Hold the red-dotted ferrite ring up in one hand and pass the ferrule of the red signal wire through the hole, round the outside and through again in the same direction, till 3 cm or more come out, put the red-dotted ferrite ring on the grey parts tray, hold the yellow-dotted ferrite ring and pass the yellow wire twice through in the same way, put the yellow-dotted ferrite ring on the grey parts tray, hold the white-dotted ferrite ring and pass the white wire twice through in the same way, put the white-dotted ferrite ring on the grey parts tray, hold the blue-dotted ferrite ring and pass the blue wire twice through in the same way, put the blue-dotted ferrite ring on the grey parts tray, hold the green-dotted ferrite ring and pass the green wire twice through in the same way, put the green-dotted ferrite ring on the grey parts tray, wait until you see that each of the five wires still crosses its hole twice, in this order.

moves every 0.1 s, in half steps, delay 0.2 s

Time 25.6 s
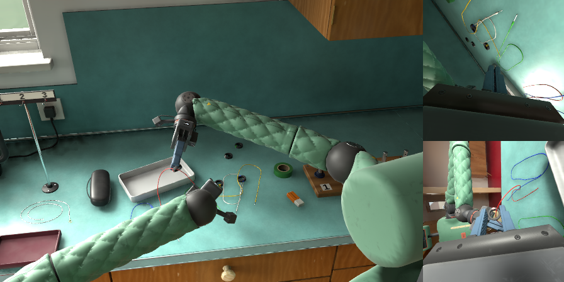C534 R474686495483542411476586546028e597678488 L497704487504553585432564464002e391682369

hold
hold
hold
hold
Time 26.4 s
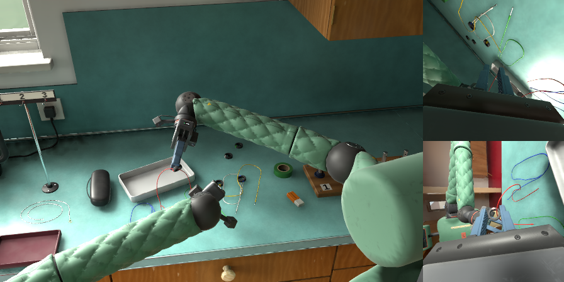C534 R474686495482542411475586545028e597678488 L496703487501549587426559468020e392682370

L453440465510514482506e465452393
L438438484511516478500
R501498498 L439446498511516478500
L453460502510512482500
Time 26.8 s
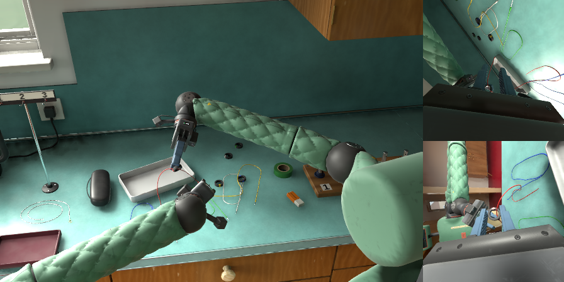C534 R474686495482542411475586545028e597678488 L490695480509545589429566474026e386675355

R503498500 L472476502506508490500
hold
hold
L504496498
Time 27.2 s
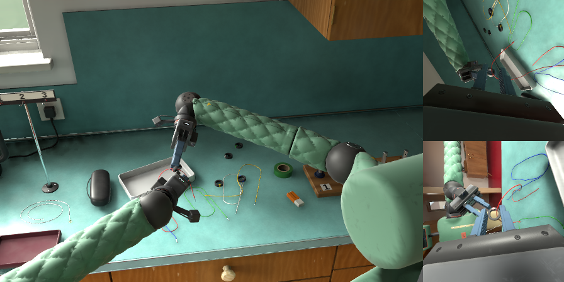C534 R474686495482542411475586545028e597679488 L480687480522538590436575484026e382669339

hold
hold
hold
L503498500
